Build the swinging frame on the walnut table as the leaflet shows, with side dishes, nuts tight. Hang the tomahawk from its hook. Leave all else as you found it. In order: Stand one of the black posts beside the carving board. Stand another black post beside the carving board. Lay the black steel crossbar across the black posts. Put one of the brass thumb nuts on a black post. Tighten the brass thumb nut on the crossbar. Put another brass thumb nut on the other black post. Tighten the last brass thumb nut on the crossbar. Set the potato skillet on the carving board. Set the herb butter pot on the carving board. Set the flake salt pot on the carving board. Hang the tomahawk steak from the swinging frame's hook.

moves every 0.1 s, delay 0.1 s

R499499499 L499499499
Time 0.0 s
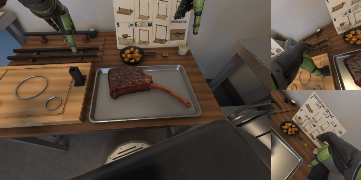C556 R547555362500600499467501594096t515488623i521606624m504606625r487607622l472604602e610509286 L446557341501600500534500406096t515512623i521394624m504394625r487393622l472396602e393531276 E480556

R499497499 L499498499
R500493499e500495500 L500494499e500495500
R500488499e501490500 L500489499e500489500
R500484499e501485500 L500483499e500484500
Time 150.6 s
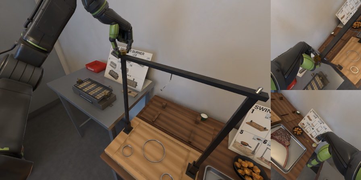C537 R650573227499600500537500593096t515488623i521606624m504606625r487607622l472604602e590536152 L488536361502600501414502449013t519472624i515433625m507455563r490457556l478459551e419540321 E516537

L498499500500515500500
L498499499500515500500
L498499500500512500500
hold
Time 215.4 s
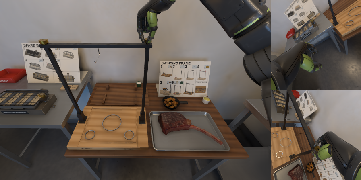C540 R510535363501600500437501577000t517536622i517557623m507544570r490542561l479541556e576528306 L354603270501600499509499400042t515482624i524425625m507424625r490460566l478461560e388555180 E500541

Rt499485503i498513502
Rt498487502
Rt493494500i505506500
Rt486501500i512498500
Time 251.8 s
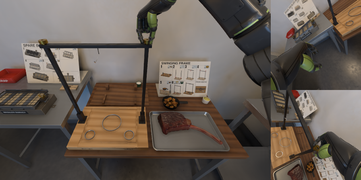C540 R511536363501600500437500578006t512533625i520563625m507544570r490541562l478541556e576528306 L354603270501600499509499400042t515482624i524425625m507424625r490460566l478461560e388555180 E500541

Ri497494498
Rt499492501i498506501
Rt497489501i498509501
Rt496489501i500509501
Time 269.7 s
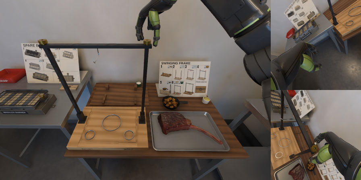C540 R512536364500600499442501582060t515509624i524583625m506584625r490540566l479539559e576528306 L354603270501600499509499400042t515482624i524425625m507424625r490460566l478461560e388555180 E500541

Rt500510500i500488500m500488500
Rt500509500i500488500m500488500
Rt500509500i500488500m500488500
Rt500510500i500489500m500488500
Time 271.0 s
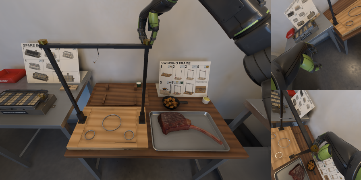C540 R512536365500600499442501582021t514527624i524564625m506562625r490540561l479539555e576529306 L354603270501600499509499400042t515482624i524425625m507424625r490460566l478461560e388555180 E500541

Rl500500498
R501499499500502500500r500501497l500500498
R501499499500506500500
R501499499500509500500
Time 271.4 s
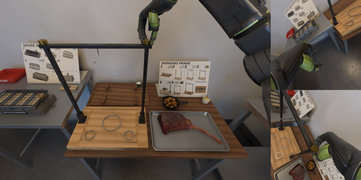C540 R512536365500600499444501583021t514527624i525564626m506562625r490540558l479540553e576528306 L354603270501600499509499400042t515482624i524425625m507424625r490460566l478461560e388555180 E500541

R501499499500510500500t504526491r499501499l500501499
R501499499500510500500
R501499499500511500500
R502499499501511500500t505526491r500501499l500501499
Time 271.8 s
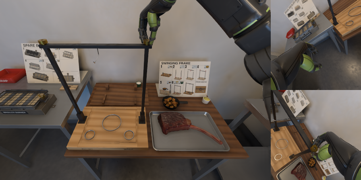C540 R512536365500600499457501590021t514527624i525564626m506562625r490541557l479541552e575527306 L354603270501600499509499400042t515482624i524425625m507424625r490460566l478461560e388555180 E500541

R502499499500510500500
R501499499500509500500
R501499499500506500500
hold
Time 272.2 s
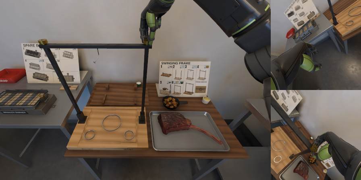C540 R512536365500600500470500595021t515527624i525564626m506562625r490542556l478541551e575526305 L354603270501600499509499400042t515482624i524425625m507424625r490460566l478461560e388555180 E500541

hold
R501499500500504500500
R501499500500508500500
R501499499500510500500
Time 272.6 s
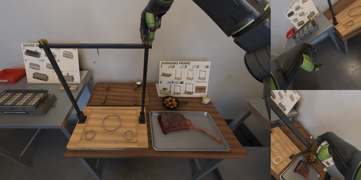C540 R512536365500600499475501597021t515527624i525564626m506562625r490542556l478541551e574525305 L354603270501600499509499400042t515482624i524425625m507424625r490460566l478461560e388555180 E500541

R502499499500511500500e496493498
R502499499500511501500
R502499499500511500500
R502499499500510500500
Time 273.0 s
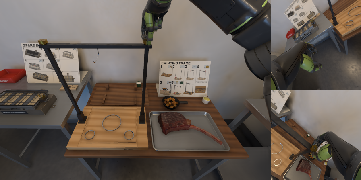C540 R512536365500600499490501600021t515527624i525564626m506562625r490542556l478541551e573523305 L354603270501600499509499400042t515482624i524425625m507424625r490460566l478461560e388555180 E500541

R502499499500510500500
Rt505526491i497483494r500501499
R501499499500502500500
hold
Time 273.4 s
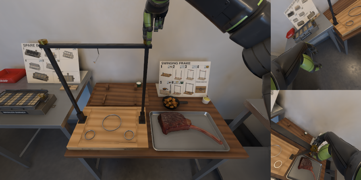C540 R512536365500600499501501600021t515527624i525564626m506562625r490543556l478541551e571522305 L354603270501600499509499400042t515482624i524425625m507424625r490460566l478461560e388555180 E500541

hold
R501499499500505500500
R501499499500509500500
R501499499500510500500
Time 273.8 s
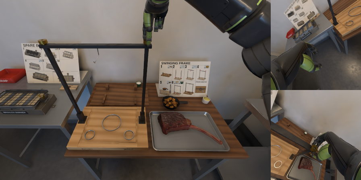C540 R512536365500600499506501600021t516527624i525564626m506561625r490543556l478541551e570521305 L354603270501600499509499400042t515482624i524425625m507424625r490460566l478461560e388555180 E500541

R502499500501510500500
R502499499500511500500
R502499499500511500500e492490496
R502499499500511500500e493487494
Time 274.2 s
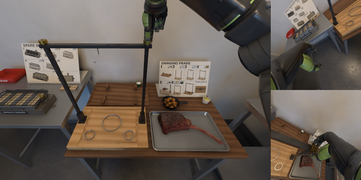C540 R513536365500600499522501598021t516527624i525564626m506561625r490543556l478541551e567519304 L354603270501600499509499400042t515482624i524425625m507424625r490460566l478461560e388555180 E500541

R502499499500510500500
R502499499500506500500
Rm500491496
hold
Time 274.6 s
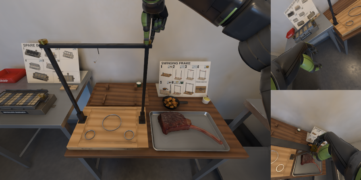C540 R513536365500600500532500595021t516527624i525564626m506561625r490543556l478541551e565517303 L354603270501600499509499400042t515482624i524425625m507424625r490460566l478461560e388555180 E500541

hold
R501499499500504500500
R501499499500508500500e492493497
R501499499500507500500
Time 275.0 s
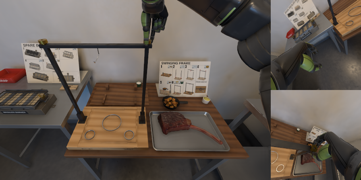C540 R513536365500600500538500593021t516527624i525564626m506561625r490543556l478541551e564516303 L354603270501600499509499400042t515482624i524425625m507424625r490460566l478461560e388555180 E500541

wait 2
R502499500t502520494i497487496m500493498
Rt501507499i499495499m500498500
Rt500499500i500501500m500501500
Rt500497500i500503500m500503500
R501499499t500496499i500505499m500505499
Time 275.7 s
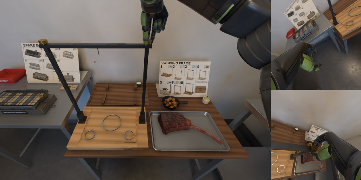C540 R513536365500600500540500592024t516524625i525565626m506562625r490543556l478541551e563515303 L354603270501600499509499400042t515482624i524425625m507424625r490460566l478461560e388555180 E500541

Rt499491499i500511499m500513499r500498504l500499503
Rt499494500i499508500m500511500r500499503
Rt499498500m500507500r500498507l501498506
Rr500499504l501499503
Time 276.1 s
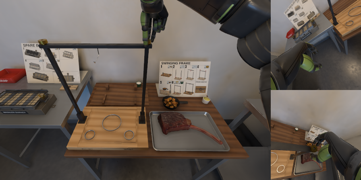C540 R513536365500600499540500592043t515517624i525575625m506574625r490542559l478540553e563515302 L354603270501600499509499400042t515482624i524425625m507424625r490460566l478461560e388555180 E500541

Rt500502500l500500502
Rm500500501r500500502l500500502
hold
Rr500500502
R502499499500499500500r500500502l500500502
R502499499500492500500r500500502
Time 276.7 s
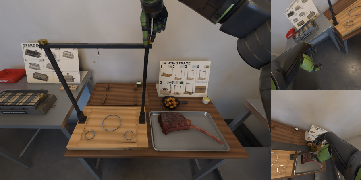C540 R513536365500600500540500592041t515519624i524575626m507575626r490540564l478539558e563515302 L354603270501600499509499400042t515482624i524425625m507424625r490460566l478461560e388555180 E500541

R501499499500486501500
R501499499500483501500
R501499499500482500500l501500500
R501499500500482500500
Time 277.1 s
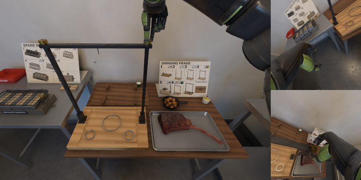C540 R513536365500600499520501598041t515519624i524575626m507575626r490541566l478539559e569517303 L354603270501600499509499400042t515482624i524425625m507424625r490460566l478461560e388555180 E500541

R501499499501482500500
R501499499501482500500
R501499499500483500500e509504500
R501499499499483501500
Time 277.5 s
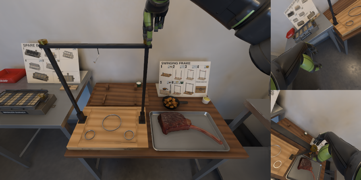C540 R512536365500600500493500600041t515519624i524575626m507575626r490541566l479539559e574520303 L354603270501600499509499400042t515482624i524425625m507424625r490460566l478461560e388555180 E500541

R501499499500482501500
R501499500500482500500
R501500500500484500500
R501499499500490500500
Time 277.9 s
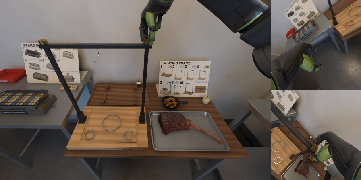C540 R512536365500600499468501595041t515519624i524575626m507575626r490541566l479539559e576523304 L354603270501600499509499400042t515482624i524425625m507424625r490460566l478461560e388555180 E500541

hold
hold
hold
Rt500511501i500487500m500487500
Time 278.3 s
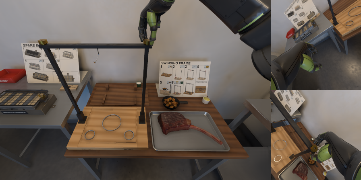C540 R512536365500600499462501593041t515519624i524575626m507575626r490541566l479539559e576523304 L354603270501600499509499400042t515482624i524425625m507424625r490460566l478461560e388555180 E500541

Rt500511501
Rt500512500i500487500m500487500
Rt500501499i499498499m500496499
Rt501516495i498492497m499493496r500500499l500500499
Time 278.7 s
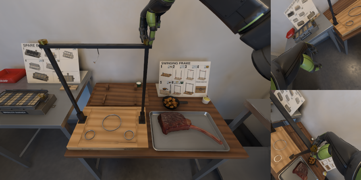C540 R512535365500600499462501593024t515525626i525564626m507564627r490541566l479539559e576523304 L354603270501600499509499400042t515482624i524425625m507424625r490460566l478461560e388555180 E500541

Rt502529490i497486495m499488494r500500497l500500497
Rt504538484i497481493m499484492
Rm499483492r500500497
Rt505537484i497480493r500500497l501501498
Rl501501498
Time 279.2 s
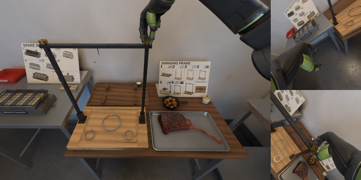C540 R512536365500600499462501593020t515528624i524564626m505563625r490540562l479539556e577523304 L354603270501600499509499400042t515482624i524425625m507424625r490460566l478461560e388555180 E500541

Rr500500497l500501498
hold
Rt504535485r500501497l500500498
R502499499500502501500t504534486i496481493l500501498
R502499499500506501500
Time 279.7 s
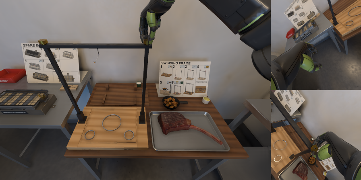C540 R512536365500600499463500593020t515528624i524564626m505563625r490541558l479541553e577523304 L354603270501600499509499400042t515482624i524425625m507424625r490460566l478461560e388555180 E500541

R502499500500510500500t504533487m500484493r499501498l500501498
R502499499500511499500
R502499499500511500500
R502499500500511500500
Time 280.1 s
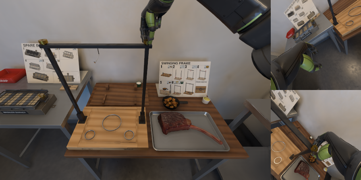C540 R512536365500600500476500597021t515528624i524564626m505563625r490542556l478542551e575522304 L354603270501600499509499400042t515482624i524425625m507424625r490460566l478461560e388555180 E500541

R502499500500510500500e494492498
R502499499500510500500
R503499499500508500500
R503499499500504500500t503532487m501485493r500501500
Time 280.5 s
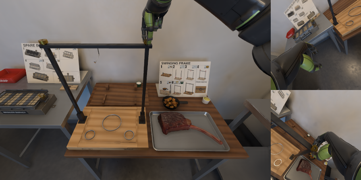C540 R512536365500600500491500600021t515528625i524564626m505563625r490542556l478542551e574520303 L354603270501600499509499400042t515482624i524425625m507424625r490460566l478461560e388555180 E500541

Ri498481493
hold
Ri497482493
R501499499500503500500
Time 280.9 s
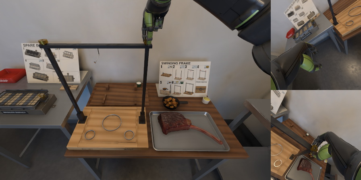C540 R512536365500600500492500600020t515528625i526564626m507563625r490543556l478542551e574520303 L354603270501600499509499400042t515482624i524425625m507424625r490460566l478461560e388555180 E500541

R501499499500507500500
R502499499500509500500
R502499499500510500500
R502499499500511500500
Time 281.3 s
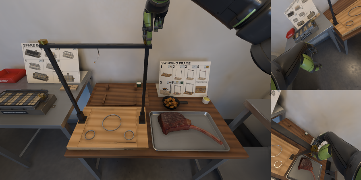C540 R512536365500600500503500600021t514528624i525564626m507563625r490543556l478542551e572518303 L354603270501600499509499400042t515482624i524425625m507424625r490460566l478461560e388555180 E500541

R503499499500511500500
R503499499500511500500
R503499500500510500500
R502499500500508500500
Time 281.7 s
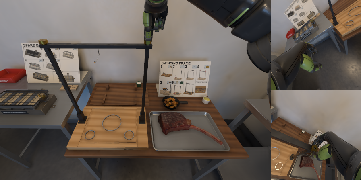C540 R513536365500600500519501598021t514528624i525563626m507563625r490543556l478542551e569517303 L354603270501600499509499400042t515482624i524425625m507424625r490460566l478461560e388555180 E500541

hold
R502499499t505533486
hold
hold
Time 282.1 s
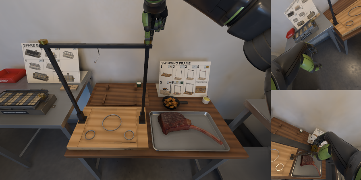C540 R513536365500600500524500597021t515528624i525563625m507563625r490543556l478542551e568517303 L354603270501600499509499400042t515482624i524425625m507424625r490460566l478461560e388555180 E500541

R502499499500504500500
R502499499500509500500t504535486i496481493
R502499499500511500500
R503499499500510500500
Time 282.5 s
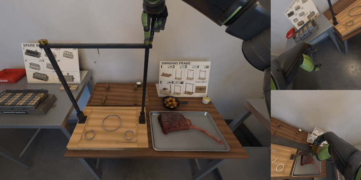C540 R513536365500600500532500595021t515528624i524564626m507563625r490543556l478542551e565516303 L354603270501600499509499400042t515482624i524425625m507424625r490460566l478461560e388555180 E500541

R503499499500506500500
hold
hold
Rt502518495i499490497m499492497
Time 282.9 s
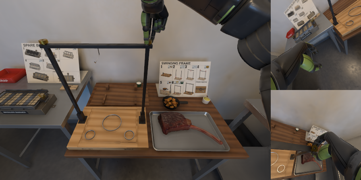C540 R513536365500600500539500592021t515528624i524564626m507563625r490543556l478542551e564516303 L355603270501600499509499400042t515482624i524425625m507424625r490460566l478461560e388555180 E500541

Rt500501500i500499500m500499500
R502498499t500498500i500502500m500502500
Rt500497500i499505500m500504500
Rt500492499i500510499m500511499r500499502l500499501
Rt500492499i500510499r500499504l501497503
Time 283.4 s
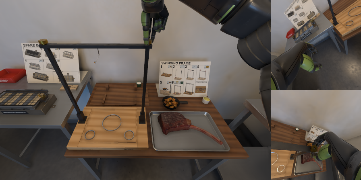C540 R513535365500600500539501592028t515524625i524568626m506566625r490543556l478542551e564516303 L354603270501600499509499400042t515482624i524425625m507424625r490460566l478461560e388555180 E500541

Rt500495500i500506500m500507500l501498505
Rt500499500i500501500r500499506l500499503
Rt500502500r500499505l500500502
Rr500499505l500500502
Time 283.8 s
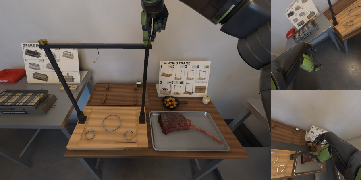C540 R513535365500600500539500592042t515518624i524575625m507575625r490541562l478539555e564516303 L354603270501600499509499400042t515482624i524425625m507424625r490460566l478461560e388555180 E500541

Rr500500502
Rr500500502l500500502
Rr500500501
R501499500500496500500l501500502
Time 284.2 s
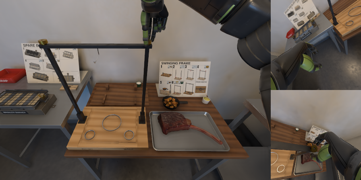C540 R513535365500600500539500592041t515519624i524574625m507575625r490540566l478539558e564516303 L354603270501600499509499400042t515482624i524425625m507424625r490460566l478461560e388555180 E500541

R501500500500489500500
R501500499500484500500e513502499
R502500499500481500500
R502499499500481500500
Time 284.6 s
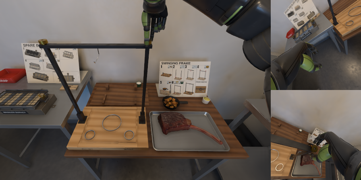C540 R513536365500600499515501599041t515519624i524574625m506575625r490540566l479539559e569517302 L354603270501600499509499400042t515482624i524425625m507424625r490460566l478461560e388555180 E500541

R501500499500481501500
R500500499501482501500
R500500500501482500500
R501499500500486500500
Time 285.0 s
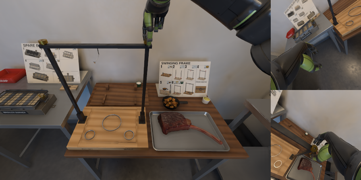C540 R512536365500600500491500600041t515519624i524574625m506575625r490540566l479539559e574520303 L354603270501600499509499400042t515482624i524425625m507424625r490460566l478461560e388555180 E500541

R502499499500493500500
hold
hold
hold
Rt500511500i500489500m500488500
